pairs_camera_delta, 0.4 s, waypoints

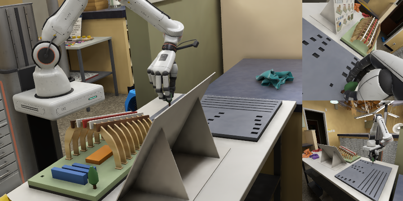R 77 -23 1671, 10 95 30, -49 31 -81, 20, tips 22 46 176, 33 87 178, 8 86 178, -14 57 85, -30 57 77. Base. Camera 575, -10 -95 -31

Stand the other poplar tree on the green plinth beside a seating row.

position x=-55 y=-13 z=-51 rotation rx=-0.1 ry=-0.5 rz=+0.2 grip=-14 thumb thumb_x=+0 thumb_y=+13 thumb_z=-3 index index_x=-1 index_y=-6 index_z=-2 middle middle_x=+0 middle_y=-6 middle_z=-2 ring ring_x=+0 ring_y=+1 ring_z=-5 little little_x=+0 little_y=+1 little_z=-4 | base forward=+0 left=+0 turn_left=+0.0
